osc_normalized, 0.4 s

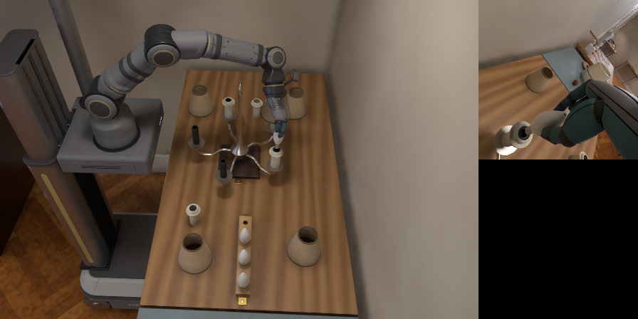R 574 -25 261, 0 0 -100, 18 -98 0, 13, tips 12 22 105, 13 57 105, 6 38 52. Base. Camera 481 -927 1165, -2 65 -76, 100 4 1

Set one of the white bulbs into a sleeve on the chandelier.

[-0.006, 0.004, -0.058, 0.000, -0.021, 0.000, 1.00, 0.000, 0.000, 0.000, 0.000, 0.000, 0.000, 0.000, 0.000, 0.000, 0.000, 0.000, 0.000]
